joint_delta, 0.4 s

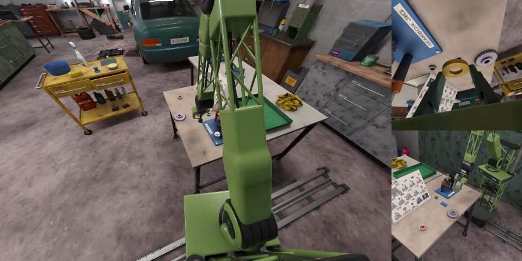R joints -8 36 136 -1 -22 1, 728 93 130, 49 7 -87, -14 99 0, 53. Torso joints 676. Base. Camera 17 186 793, 64 -7 -76, -11 -99 0

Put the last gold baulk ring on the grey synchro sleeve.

R564431510505559494488
